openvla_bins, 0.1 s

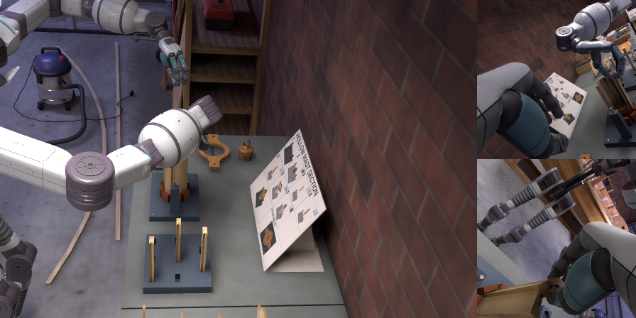R -244 -22 1813, -14 48 87, -99 -5 -13, 7, tips 21 43 153, 30 69 155, 5 71 154. L -229 -291 2026, 20 96 18, -51 -6 86, 26, tips 21 -35 153, 30 -81 154, 5 -81 155. Base. Camera 1273, 8 -81 -59

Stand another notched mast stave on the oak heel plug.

128 131 130 128 128 128 0 128 128 128 128 128 128 128 128 128 128 128 128 128 128 128 56 128 128 128 128 128 128 128 128 128 128 128 128
